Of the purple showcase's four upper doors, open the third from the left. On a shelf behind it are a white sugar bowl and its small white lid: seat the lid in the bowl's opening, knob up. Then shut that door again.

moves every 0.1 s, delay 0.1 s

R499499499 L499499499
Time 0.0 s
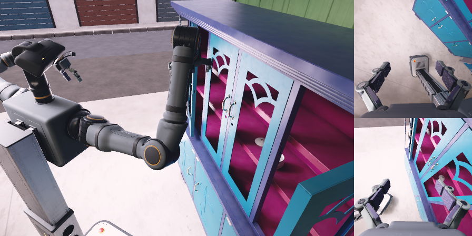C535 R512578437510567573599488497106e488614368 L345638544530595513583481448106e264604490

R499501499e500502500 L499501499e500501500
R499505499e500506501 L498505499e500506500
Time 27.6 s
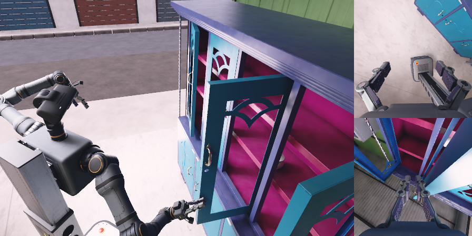C535 R528724402575435490516503599012e461706352 L345683544530595513583481448106e265649490

R496499557500491502500
R496498565500491503500
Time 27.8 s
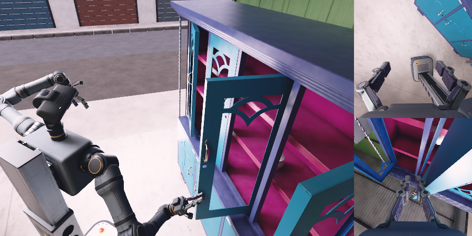C535 R527724411576435494511503599012e458711354 L344683544530595513583481448106e265649490

R499498567500492503500
R503498568500492504500
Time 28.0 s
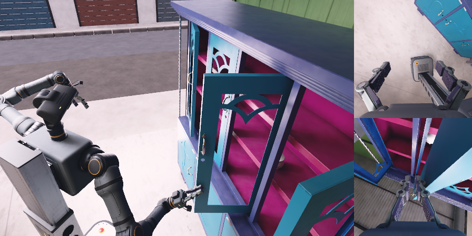C535 R526724422577437497506503600013e454718358 L345683544530595513583481448106e265649489

R509498567500493505500
R515498566500493506500
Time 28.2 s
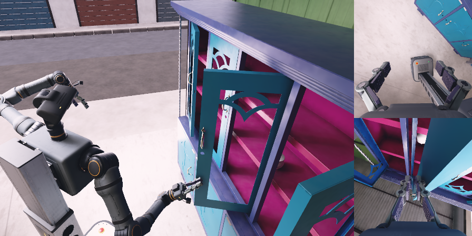C535 R527724433579438499503502600012e450725365 L344683544530595513583481448106e265649489

R520498563500494506500
R525498559500494506500
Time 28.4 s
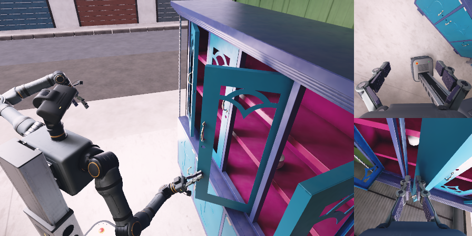C535 R529724445580441502499502600012e448731373 L344683544530595513583481448106e265649489

R529498556500495506500
R532498553499495507500
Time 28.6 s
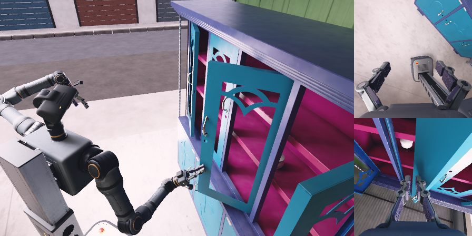C535 R534723455582443504497501600013e448735382 L344683544530595513583481448106e265649490

R536498550499496507500
R539499547499496507500
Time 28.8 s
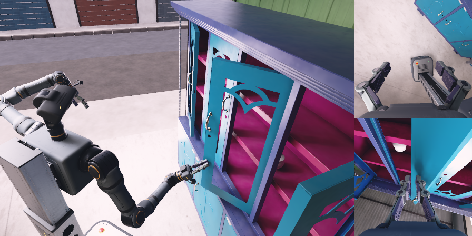C535 R540723466584447506494501600013e451737395 L345683544530595513583481448106e265649490

R542499543499497507500
R542499538499497508500
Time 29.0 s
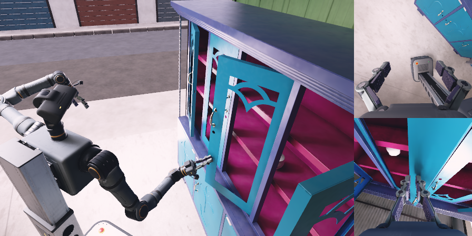C535 R546723472585449507493501600013e452737399 L345683544530595513583481448106e264649490

R540498532499498508500
R536498526500498507500
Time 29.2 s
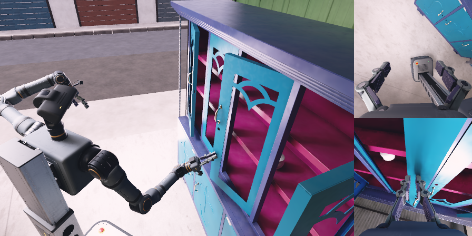C535 R553723479587452508491501600013e455735408 L345683545530595513583481448106e264649490

R532499520500499506500
R527499515500499506500
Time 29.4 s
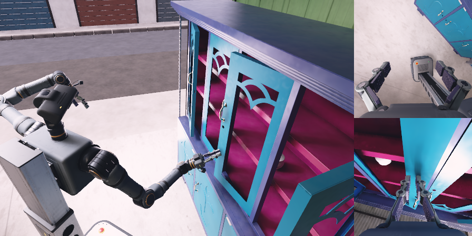C535 R559722484589455509490501600013e459733414 L345683544530595513583481448106e264649490

R523499511499500505500
R518499508499500504500
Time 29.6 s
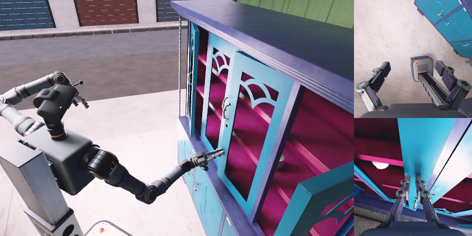C535 R563722486590458509490501600013e461731418 L345683544530595513583481448106e264649490

R514499505500501503500
R510499504
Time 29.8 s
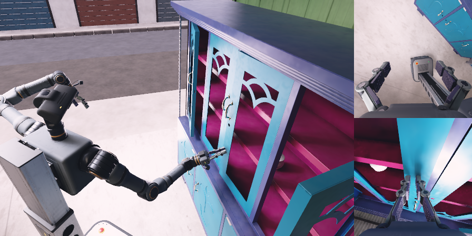C535 R566722488591459509490501600013e463729421 L345683544530595513583481448106e264649490

R508499502500501502500
R506499501
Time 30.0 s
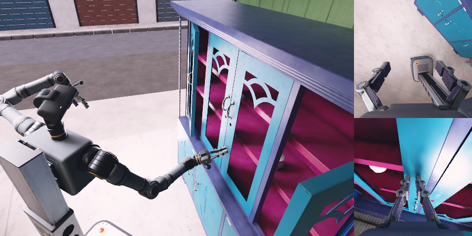C535 R568722489591460508491501600013e464728423 L345683544530595513583481448106e264649490

R505499501500501501500
R504499500
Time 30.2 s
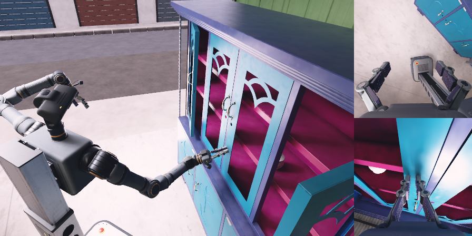C535 R569722489592461508491501600013e464727424 L345683544530595513583481448106e264649490

R503499500
R502499500500501500500
